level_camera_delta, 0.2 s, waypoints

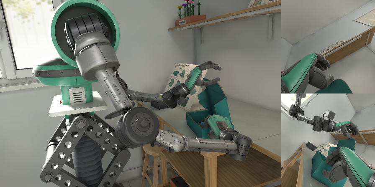R 245 361 777, -2 62 79, -5 -79 61, 21, tips 15 29 124, 21 64 125, 4 66 126, -13 65 122, -27 67 110. L 308 148 851, 99 7 8, -7 100 -1, 28, tips 16 -30 123, 21 -73 125, 4 -73 125, -12 -74 122, -28 -76 109. Base. Camera 422, -2 23 97, 100 9 0

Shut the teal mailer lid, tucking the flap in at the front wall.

R500511500497500502485t500500500i500493498m501488496r500500500l500500500 L496525500500500501521t499521501i500500500m500500500r499500500l500499500 B500500500
